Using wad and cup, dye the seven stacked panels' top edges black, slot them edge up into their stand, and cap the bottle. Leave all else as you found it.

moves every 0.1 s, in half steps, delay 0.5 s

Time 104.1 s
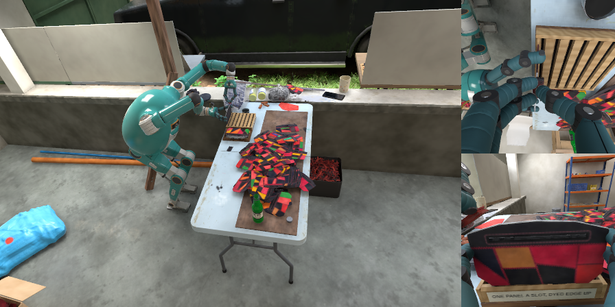C541 R463805707597502477477500403126t500415639i512583640m488585640e412750669 L466793725488586451597500478000t500506644i512491646m488491646e421757806

R500500500 L500500500
hold
hold
hold
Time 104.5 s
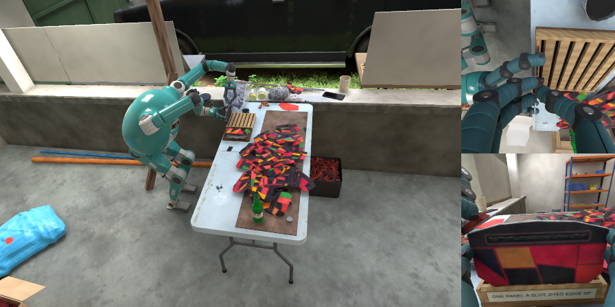C541 R463805707597502477477500403126t500415639i512584640m488585640e412750669 L466794725488586451597500478000t500506644i512491646m488491646e421757806

hold
hold
hold
L500500502
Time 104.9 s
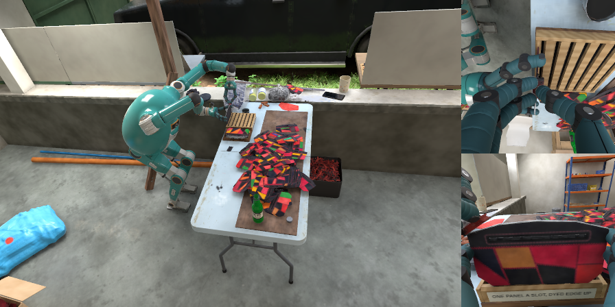C541 R463805707597502477477500403126t500416639i512584641m488585640e412750669 L466794725488586451597500478000t500506644i512491646m488491646e421757806

L502502504
L502504504
L500504498
L495500484
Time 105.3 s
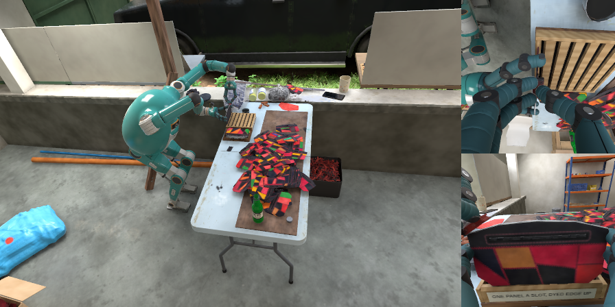C541 R463805707597502477477500403126t500416639i512584641m488585640e412750669 L466794725488586451597500478000t500506644i512491646m488491646e421757806

L492496470
Rt500524508m500474509 L491494456
L491492452
L489494453
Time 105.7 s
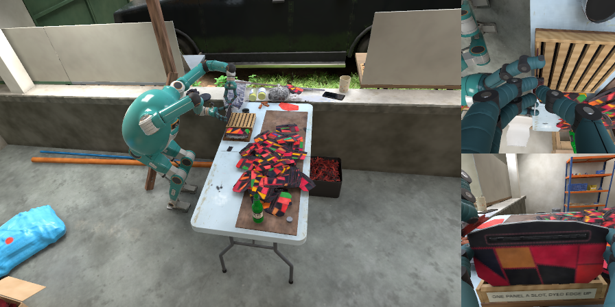C541 R463805707597502477477500403126t500416639i512584641m488585640e412750669 L466795725488586451597500478000t500506644i512491646m488491646e421757806

L489496457
L489498457
L492498458
L494498474
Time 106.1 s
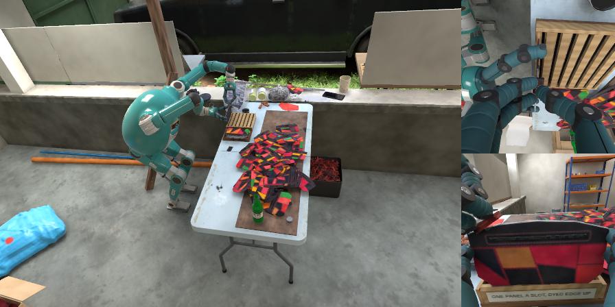C541 R463805707597502477477500403126t500416639i512584640m488585640e412750669 L464793719488586451597500477000t500506644i512491646m488491646e425759803

hold
L500502500
hold
L500504496
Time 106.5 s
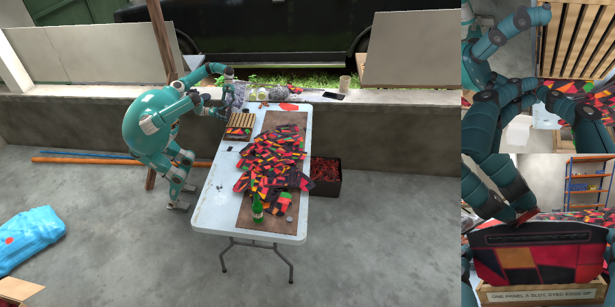C541 R463805707597502477477500403126t500416639i512584641m488585640e412750669 L462792709488586451597500477000t500506644i512491646m488491646e430760798

L497506480
L492506462
L491506454
L491506456
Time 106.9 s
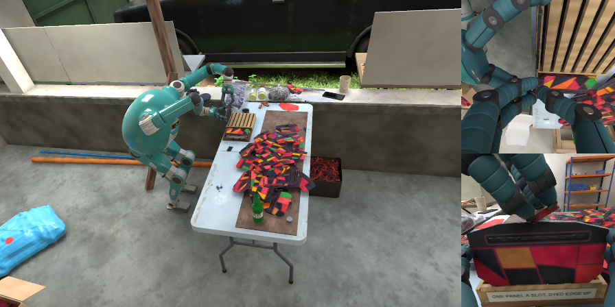C541 R463805707597502477477500403126t500416639i512584641m488585640e412750669 L461792707489586451597500478000t500506644i512491646m488491646e430760797

L492506458
L492508460
L495508476
hold
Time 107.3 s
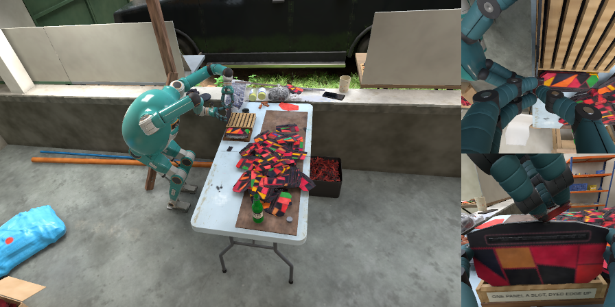C541 R463805707597502477477500403126t500416639i512584641m488585640e412750669 L460792702488586451597500477000t500506644i512491646m488491646e434761793

hold
hold
L497508482
L494510468
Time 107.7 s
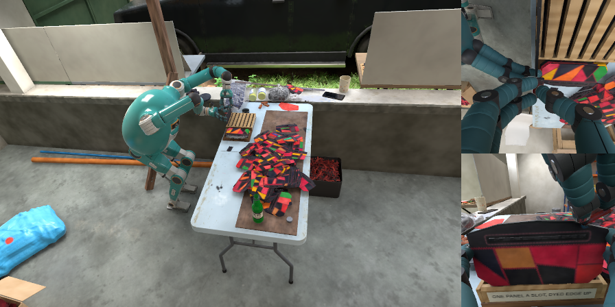C541 R463805707597502477477500403126t500416639i512584641m488585640e412750669 L458793693488586451597500477000t500506644i512491646m488491646e437763788

L495508476
hold
hold
L502482502
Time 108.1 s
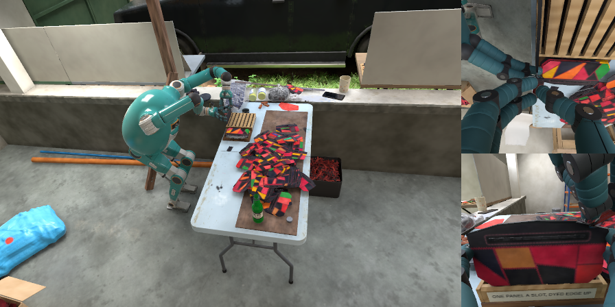C541 R463805707597502477477500403126t500416639i512584641m488585640e412750669 L458793693489586451597500478000t500506644i512491646m488491646e437763788

R500498500i500485506 L502462506e498476500
R500490500 L505438510
R506482500 L509426519
R532480492 L526436538504500500500
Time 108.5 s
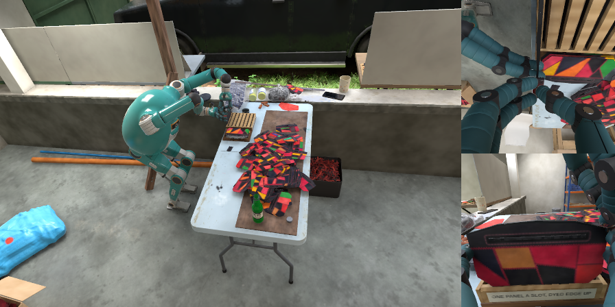C541 R463805707597502477477500403126t500415639i512584641m488585640e412750669 L457794688488586451597500478000t500506644i512491646m488491646e439764785

R561482486500500502500 L548456559506500498500
R583490483 L562476572508500498500
R591496481 L569488576510500499500
R595498478502500502500 L571492580510500497500
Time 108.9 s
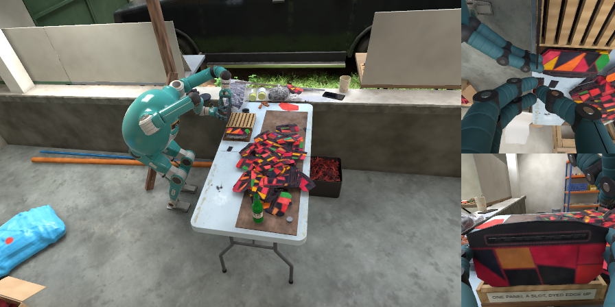C541 R463803707597502477477500403126t500415639i512583641m488585640e412748669 L458784690489586451597500478000t500506644i512491646m488491646e439758785

R595498478 L569496580510500497500
R595500480500498502500 L569502580510500497500
R591500481 L565510576510500497500
R565504484500498502500 L552528563508500498500
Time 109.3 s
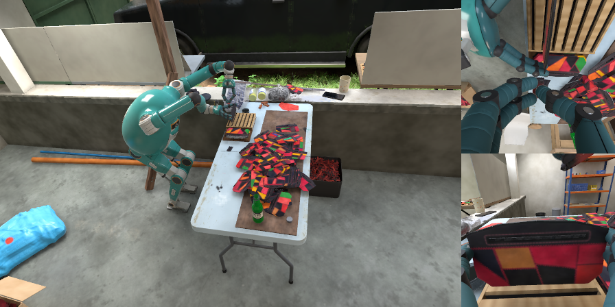C541 R477800704597503477477499403126t500415639i512583641m488585640e415747663 L469776704490589455597500478000t500506644i512491646m488491646e438755787

R536510492 L535546548506500498500
R514508499 L520558533
L511564523504500498500
L507566520
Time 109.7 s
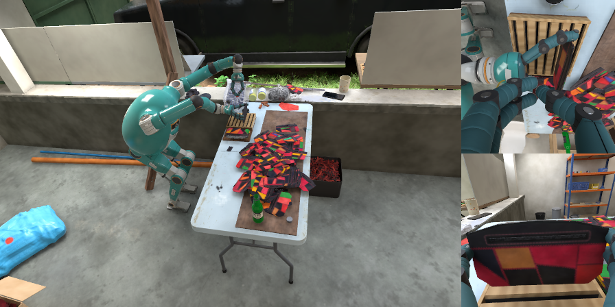C541 R495800699597504477477500403126t500415639i512583641m488584640e417750659 L483775719490591460597500477000t500506644i512491646m488491646e437754787

L505566518502500500500
L503566518502498500500
L503562518
R500500500 L505550516502500498500e495510510
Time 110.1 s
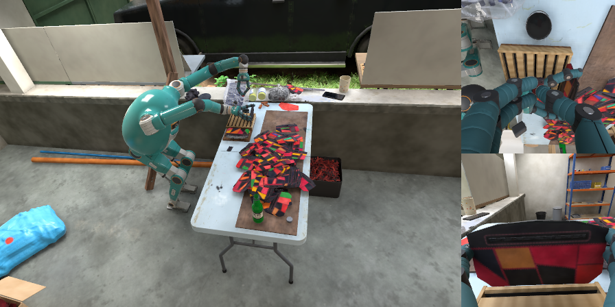C541 R505801697597505477477499403126t500415639i512583641m488584640e418754658 L492786731491593464597500477000t500506644i512491646m488491646e437758789

L503536510e494504508
L500518504502500500500
L500506502
Rt500525509i500486505m500474509
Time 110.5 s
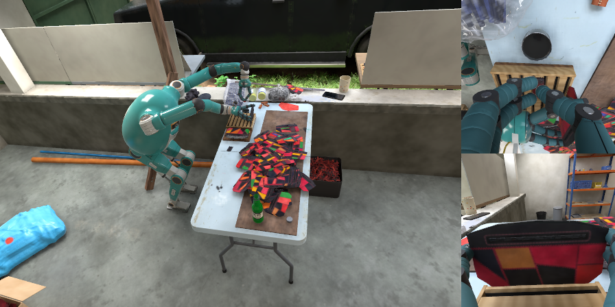C541 R505801697597505477477499403126t500415639i512583641m488584640e418754658 L493801735492594466597500478000t500506644i512491646m488491646e434763793

hold
R500504500502500500500
R500518498508500500500
R500532496514500499500
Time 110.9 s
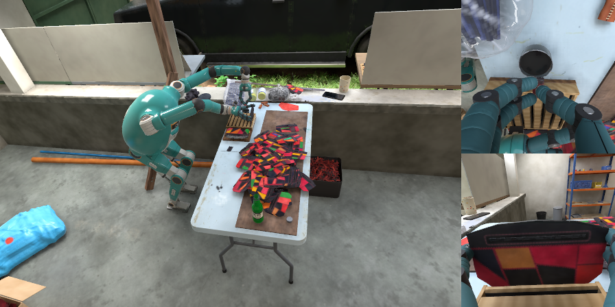C541 R505801697597505477477499403126t500415639i512583641m488584640e418754658 L493807737492594467597500477000t500506644i512491646m488491646e434764794

R500534496
R500530498
R500520498498500500500
R500514496496500502500
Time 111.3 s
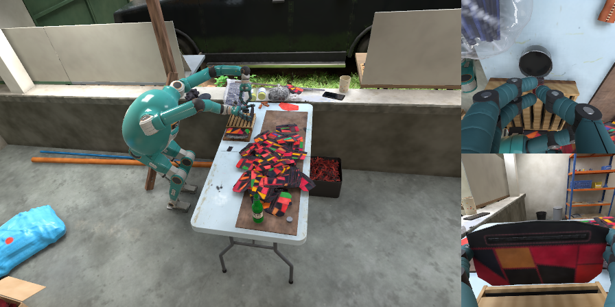C541 R505802697597505477477501403126t500415639i512583640m488584640e418755658 L493807737492594467597500477000t500506644i512491646m488491646e434764794

R500512498492500502500
R500514502490500503500t500519508i500490505m500480508
R500510504492500500500t500506503i500497502m500494503
R500504504t500499499i500501499m500501499
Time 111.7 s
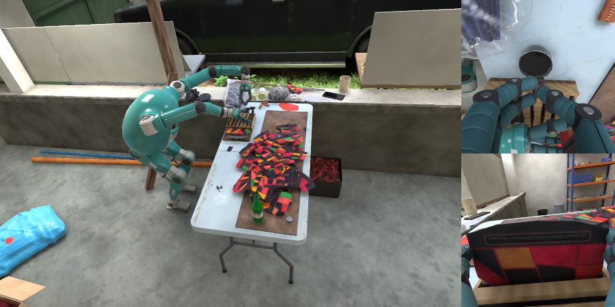C541 R505808696597506478477506403126t500415639i512583640m488585640e419760658 L493807737492594467597500477000t500506644i512491646m488491646e434764793

Rt500498498i500502498m500502498
Rt500497498i500503498m500503498
Rt500497497i500504497m500504497
R500498500t500491493i500509494m500509494
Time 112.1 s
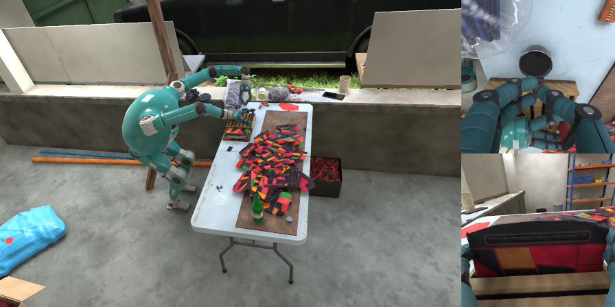C541 R505811696597506477477500403126t500415639i512583640m488585640e418762659 L493807737492594467597500477000t500506644i512491646m488491646e434764793

R492488502t500493495i500507496m500507496
R482476501502502502500t500497498i500503498m500502498e496466502
R466458498506506504500t500500501m500499501e496446494
R449444493512512507500
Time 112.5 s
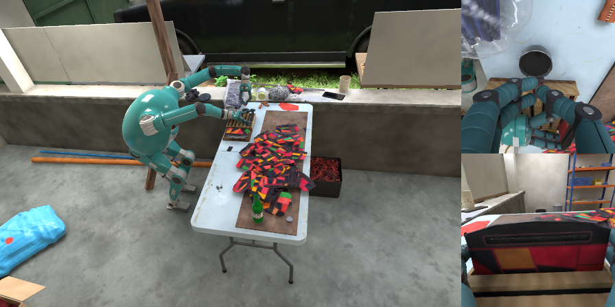C541 R505812696597506477477499403126t500412637i512587638m488588638e418762659 L493807737492594467597500477000t500506644i512491646m488491646e434764793

R431438478527526518500
R416436461542540528500i500501500
R413438451550546531500
R421446447552548533500
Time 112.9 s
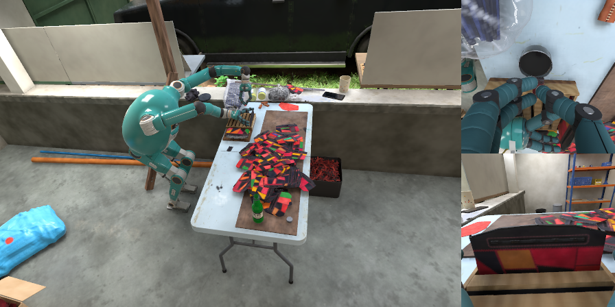C541 R502808697597507476476500403126t500405632i512593634m488593634e418756659 L493807737492594467597500477000t500506644i512491646m488491646e434764794

R445468447554550535500
R471492450554552537500
R489510453554552537500e511514443
R499520454554550537500e511520443
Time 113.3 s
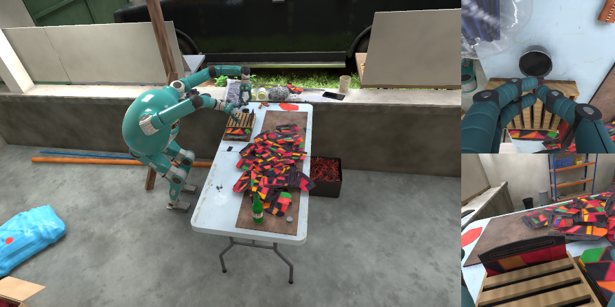C541 R486795691587529461455518413126t500406633i512593634m488593634e417740649 L493807737492594467597500477000t500506644i512491646m488491646e434764793

R507526451556550537500
R511532449556550535500
R511534447554550535500
R511532449552548535500
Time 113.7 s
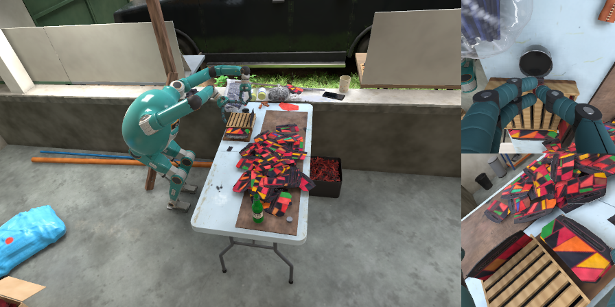C541 R475791681563562453425531441126t500406633i512594634m488593635e418738638 L493807737492594467597500477000t500506644i512491646m488491646e434764794

R508528459544538527500
R506520472531526518500
R503510484517514509500
hold
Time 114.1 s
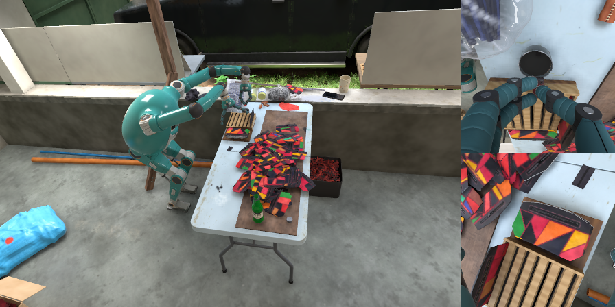C541 R475798669522594473402521493126t500406633i512593634m488593635e421747621 L493807737492594467597500477000t500506644i512491646m488491646e434764794

hold
hold
R500516502
R500534504
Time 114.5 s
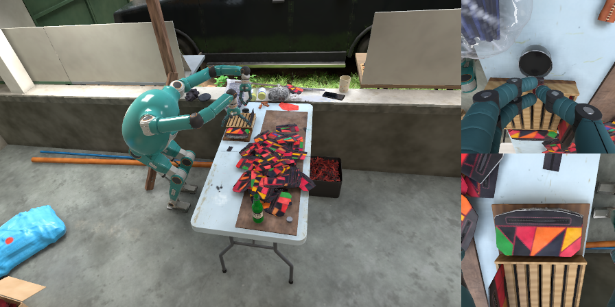C541 R476803661501600500402501522126t500406633i512593634m488593635e420754612 L493807737492594467597500477000t500506644i512491646m488491646e434764794

R502552506
R504562506500502500500e504524504
R502560504
R500546502
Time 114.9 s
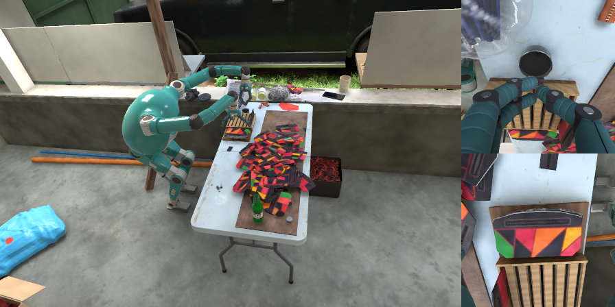C541 R476804661500600501403500523126t500406633i512593634m488593635e420754612 L493807737492594467597500477000t500506644i512491646m488491646e434764794

R500532500500500498500
R500518500
R500508500
hold
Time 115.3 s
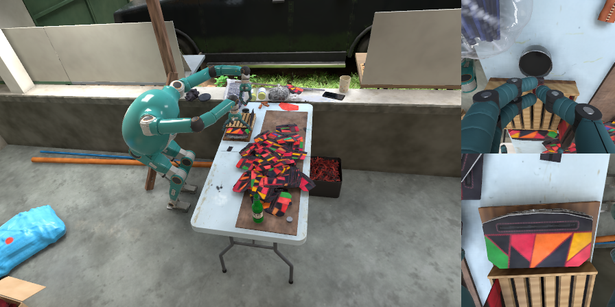C541 R476816662500600500403500523126t500406633i512593634m488593635e421760612 L493807737492594467597500477000t500506644i512491646m488491646e434764793

hold
Rt500510507i500493505m500493505
Rt500513509i500489507m500489507
Rt500513509
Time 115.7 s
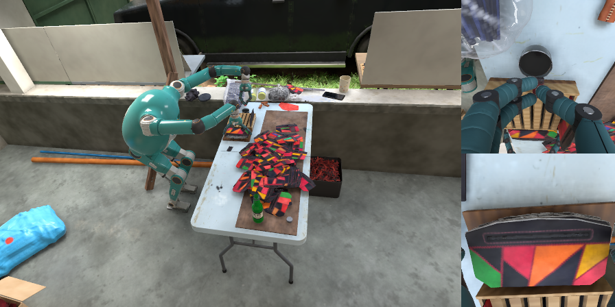C541 R476822662501600500403501523126t500406633i512593634m488593635e421763612 L493807737492594467597500477000t500506644i512491646m488491646e434764793

Rt500501500i500498501m500497501
Rt500501500i500498501m500497502
hold
hold
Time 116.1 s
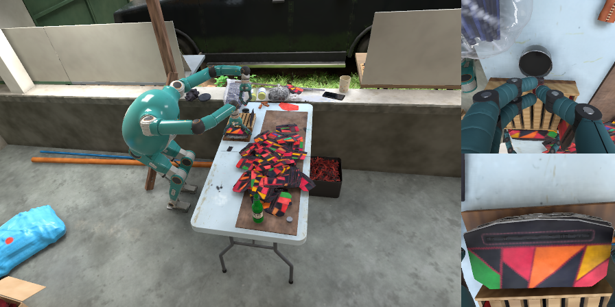C541 R476822663501600500403501523126t500408634i512592635m488592635e421763612 L493807737492594467597500477000t500506644i512491646m488491646e434764793

Rt500501501m500496502
hold
hold
R502500500
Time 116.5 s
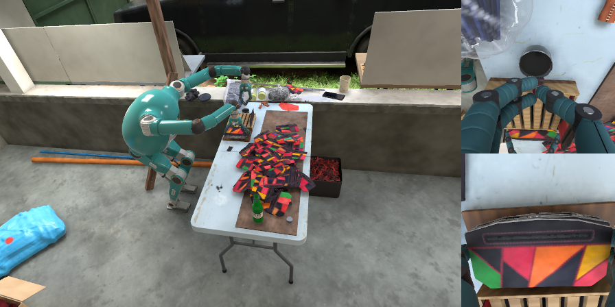C541 R476822663501600500403501523126t500412638i512588638m488589637e421763612 L493807737492594467597500477000t500506644i512491646m488491646e434764793

R502496500
R502486500
R500472500
R500460500
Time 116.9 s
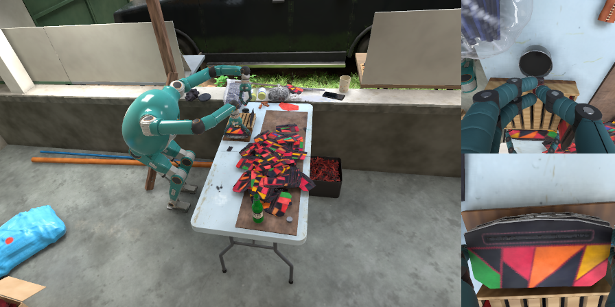C541 R476822663501600500403501523126t500412638i512588638m488589638e421763612 L493807737492594467597500477000t500506644i512491646m488491646e434764793

R500450500
R500458500
R500480500
Rt500502501i500498501m500499501
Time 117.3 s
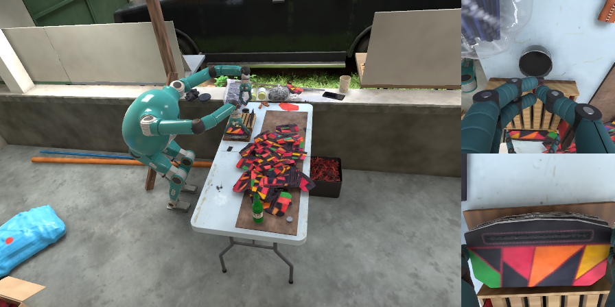C541 R477820663501600500403501523126t500412638i512587639m488588638e421761612 L493807737492594467597500477000t500506644i512491646m488491646e434764793

R500500500
hold
R496486500t500508504i500494503m500494503 L500506500
R488466499t500515507i500488506m500488506 L500518498
